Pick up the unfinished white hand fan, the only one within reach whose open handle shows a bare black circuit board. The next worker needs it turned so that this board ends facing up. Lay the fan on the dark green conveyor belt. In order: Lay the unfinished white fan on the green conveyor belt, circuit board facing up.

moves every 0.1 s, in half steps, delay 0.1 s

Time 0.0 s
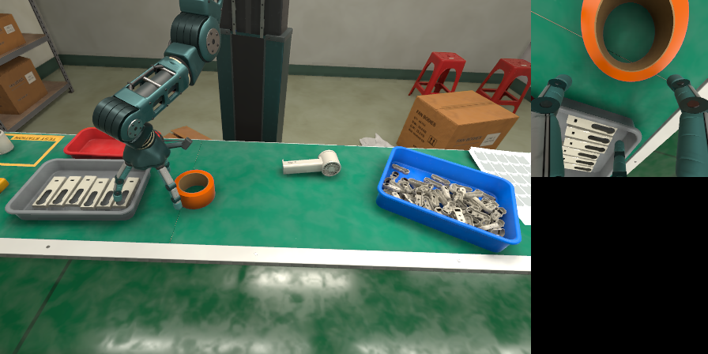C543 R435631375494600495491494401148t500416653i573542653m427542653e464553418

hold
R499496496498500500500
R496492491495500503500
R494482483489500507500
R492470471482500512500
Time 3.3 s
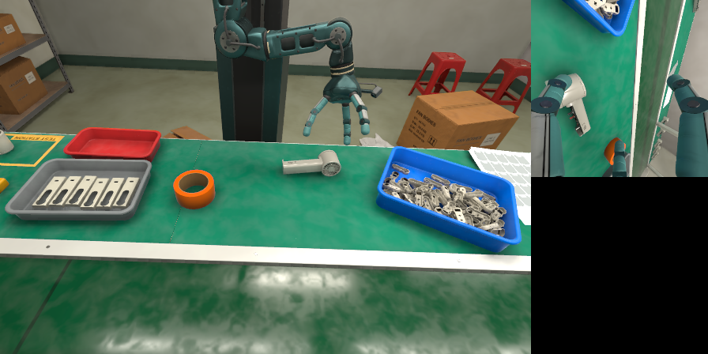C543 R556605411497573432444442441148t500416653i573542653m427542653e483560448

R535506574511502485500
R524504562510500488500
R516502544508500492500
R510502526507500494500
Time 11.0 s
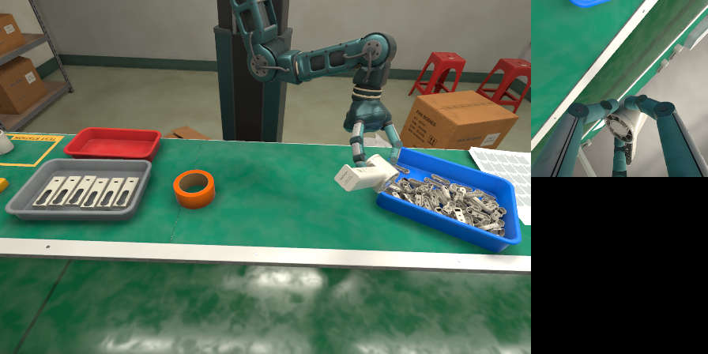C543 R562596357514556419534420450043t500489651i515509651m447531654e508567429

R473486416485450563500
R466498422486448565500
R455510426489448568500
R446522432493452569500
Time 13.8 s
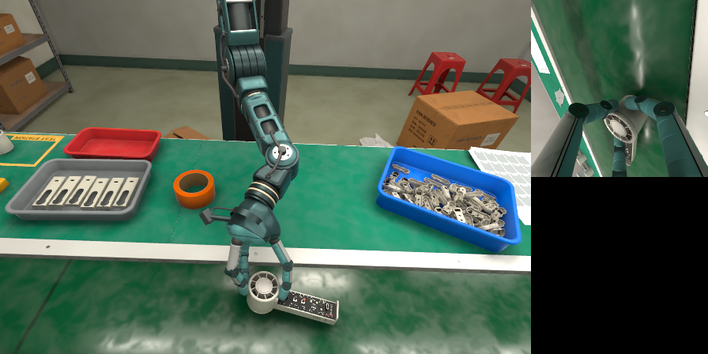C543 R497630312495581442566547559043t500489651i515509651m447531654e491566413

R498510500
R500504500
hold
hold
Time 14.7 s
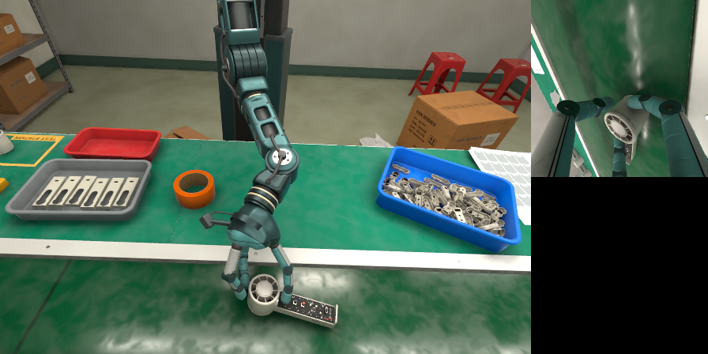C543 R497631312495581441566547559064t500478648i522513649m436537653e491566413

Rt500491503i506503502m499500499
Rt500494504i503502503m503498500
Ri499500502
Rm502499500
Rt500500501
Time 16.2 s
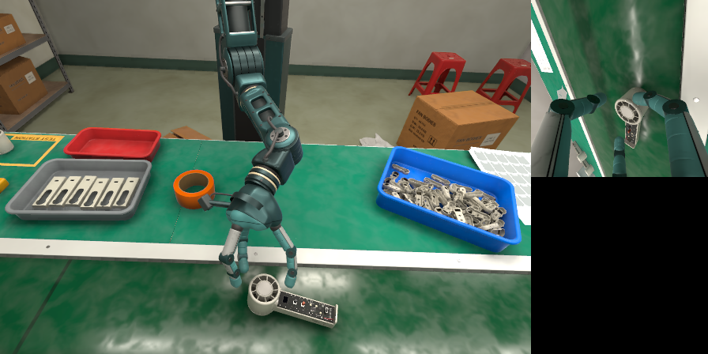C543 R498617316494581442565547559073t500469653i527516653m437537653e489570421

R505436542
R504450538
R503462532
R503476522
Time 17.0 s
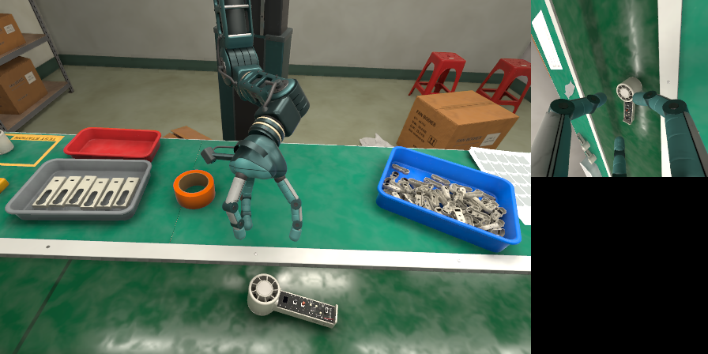C543 R499604326494581442565547559073t500469653i527516653m437537653e486573430

hold
hold
hold
hold
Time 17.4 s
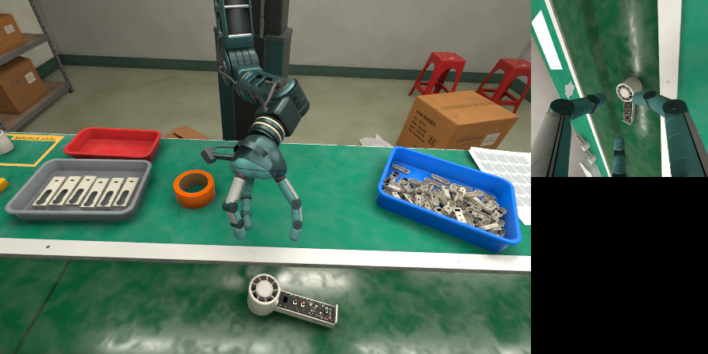C543 R499604326494581442565547559073t500469653i527516653m437537653e486573430

hold
hold
hold
hold
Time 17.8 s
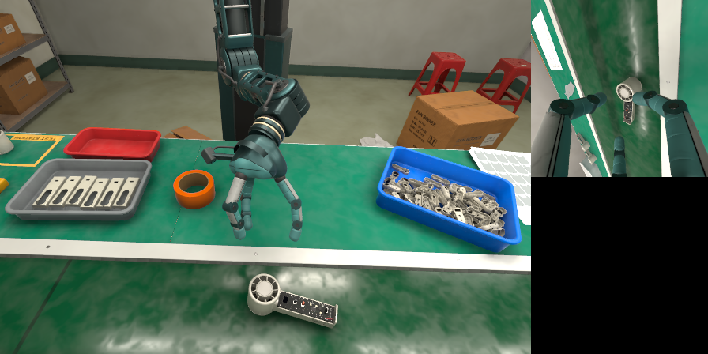C543 R499604326494581442565547559073t500469653i527516653m437537653e486573430

done
